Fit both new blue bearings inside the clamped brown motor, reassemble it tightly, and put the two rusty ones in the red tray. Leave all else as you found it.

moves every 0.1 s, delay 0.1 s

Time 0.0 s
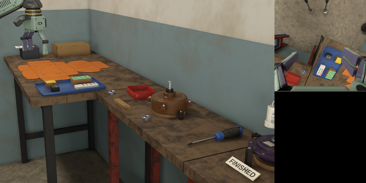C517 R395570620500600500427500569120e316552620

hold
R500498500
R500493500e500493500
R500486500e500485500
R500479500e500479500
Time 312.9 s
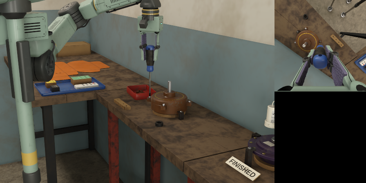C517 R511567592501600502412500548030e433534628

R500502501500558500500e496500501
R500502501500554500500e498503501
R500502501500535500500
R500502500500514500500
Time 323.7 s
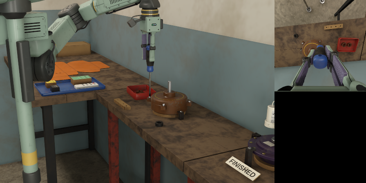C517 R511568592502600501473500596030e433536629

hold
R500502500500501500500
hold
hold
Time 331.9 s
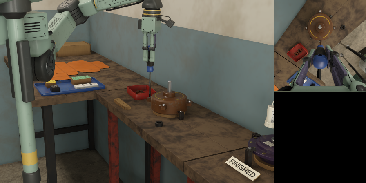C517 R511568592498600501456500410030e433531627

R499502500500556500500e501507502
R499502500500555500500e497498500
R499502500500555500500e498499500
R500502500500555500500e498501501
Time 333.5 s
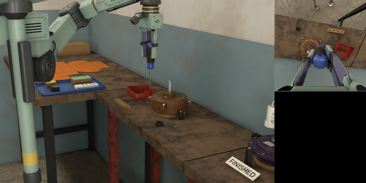C517 R511562592501600501441500581030e433534628

R504495492500446500500
R508500485499445500500e507484489
R513500474500446500500e517486487
R517500466500446500500e526489486
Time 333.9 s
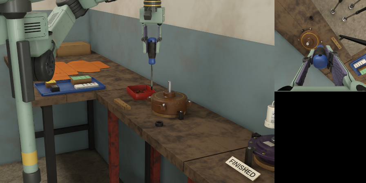C517 R513559587500600502401500516030e433523623

R519500461500446500500e533497487
R518500462500446499500e536506489
R515500469500445499500e531510491
R511500478499445500500e522508493
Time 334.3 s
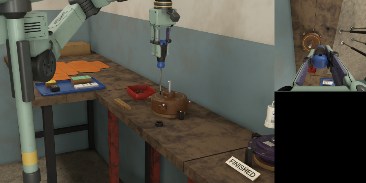C517 R521559571499600502420500439030e446521617

R506500490499445500500e510502496
R502500498500445500500e501499499
R500500501500445499500e497497500
R499500501500445500500e498501502
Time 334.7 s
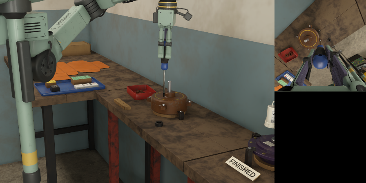C517 R523560567498600500490500400030e452523615

R499499500500445500500e498500501
R500500500500444500500e499501501
R499500501500446500500e498501502
R499500501500444500500e498502502
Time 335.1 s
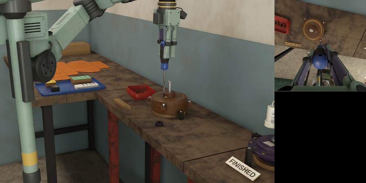C517 R523560567499600499566500425030e451523615

R499504501500444500500e499505504
R499508500500446500500e500507505
R500510500500445500500e498504504
R499510500500447500500e493495500
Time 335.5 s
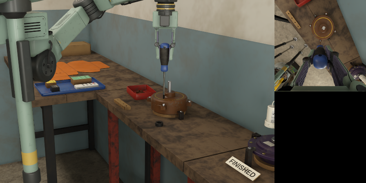C517 R523562568500600498600500497030e450524617

R499507500500465500500
R500502500500486500500
hold
hold
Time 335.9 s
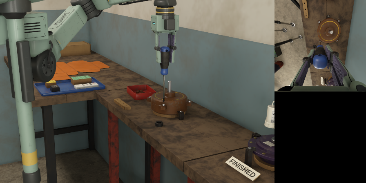C517 R523564568501600498592500538030e448523617

R499502499
R499504499
R500505499
R500505500500504500500
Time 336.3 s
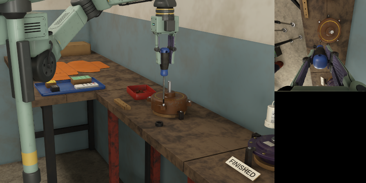C517 R523565567501600499593500538030e448523617

R501505500500523500500
R501503500500544500500
R501502500500555500500
R501501500500556500500e514525505
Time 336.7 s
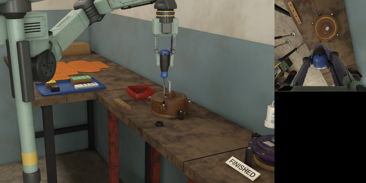C517 R523567567500600499600500495030e450527618

R501501500500556501500
R501501500499557501500e507509500
R500501499499557500500e503503500
R499501499500557500500e501498499
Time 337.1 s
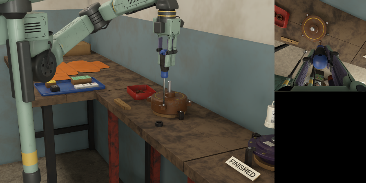C517 R523567567499600499563500422030e455534619

R500501499500557501500e503501499
R500501499500557501500e501498498
R500501499500556501500
R500501499500557501500e501499499
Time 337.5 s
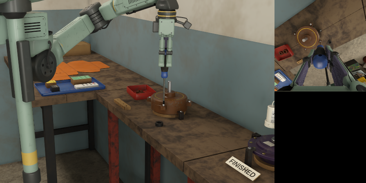C517 R523567567499600500483500401030e456534619

R499501499500556501500e498495499
R499501500500556500500e497497500
R499501500500556501500e499500500
R500501500500557501500e500501501
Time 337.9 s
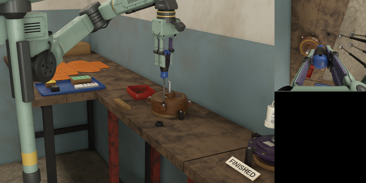C517 R523567567500600502415501447030e455534619

R499501500500556501500e500501501
R499501500500557500500e499501501
R499501500500556500500e498501501
R499501500500556500500e499502501
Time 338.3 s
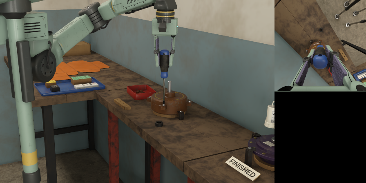C517 R523567567501600502404500529030e455534619

R499501501500556500500e499502502
R500501501500555500500e499502502
R500501501500557501500e499503502
R500501501500552500500e498501501
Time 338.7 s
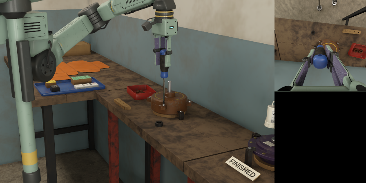C517 R522567567502600501457500590030e454535620

R500501500500534500500
R500501500500512500500
hold
hold
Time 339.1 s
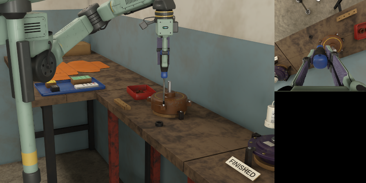C517 R522567567502600500496500600030e454535620

R500498500
R500495500500496500500
R500495499500476500500
R500497499500454500500
R501499499500444500500e489475493
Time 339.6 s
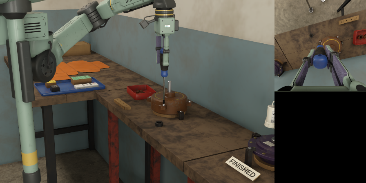C517 R522566567502600501472500596030e454533620

R501499500500443500500e491478493
R500499500500443500500e497490496
R501500499500442500500e501499499
R501500500500443500500e502500499
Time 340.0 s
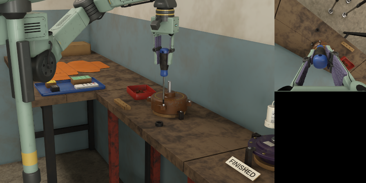C517 R522566567500600502409500541030e451525617

R501500500500443499500e503502500
R501499500500442499500e502502500
R501500500500442500500e501500499
R501500501500443500500e500498499
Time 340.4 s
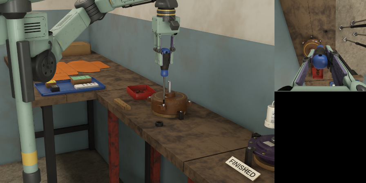C517 R523566567499600502409500458030e452525617

R500500501500441500500e499498500
R500500501500441500500e501503501
R500500501500443500500e500502501
R500500500500443500500e499500501
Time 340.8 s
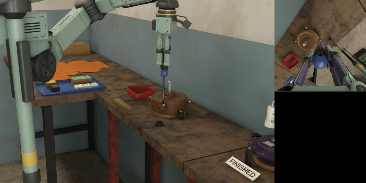C517 R523566567498600500474500404030e452525617

R500499500500442500500e499501501
R500500501500441500500e497499501
R500500501500442500500e498501502
R499499501500442500500e496498501
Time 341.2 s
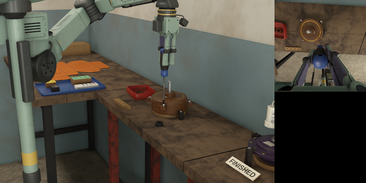C517 R523566567498600499557500418030e451525617

R499500500500443500500e497500501
R499500500500441500500e499504503
R499500500500446500500e498501502
R499503500500465500500
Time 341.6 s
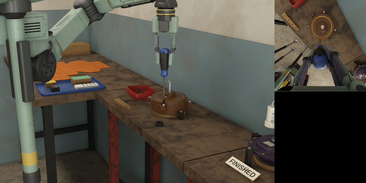C517 R523566567500600498599500488030e450526618

R500505500500491500500
R501504500500522500500
R501502500500546501500
R501501500499556501500e511517503
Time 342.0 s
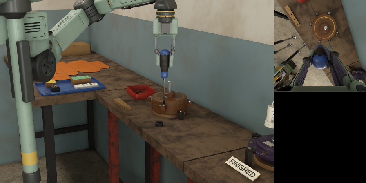C517 R523567567500600499599500485030e450527618

R500501500499558500500
R500501499499559500500
R500501499500558501500e507507499
R500501499500558501500e504503499
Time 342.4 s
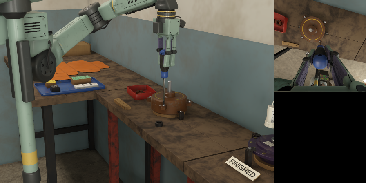C517 R523567567499600499552500415030e455534619

R500501499500557500500e501499499
R500501499500558501500e501497498
R500501499500558501500e500498499
R499501499500559501500e500500500
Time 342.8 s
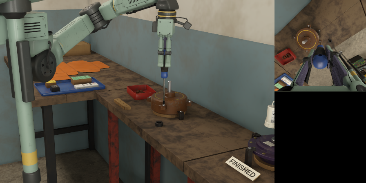C517 R523567567499600501470500405030e456534619

R499501499500559501500e500501500
R499501500500558501500e500501500
R499501500500558501500e500501501
R499501500500558501500e500501501
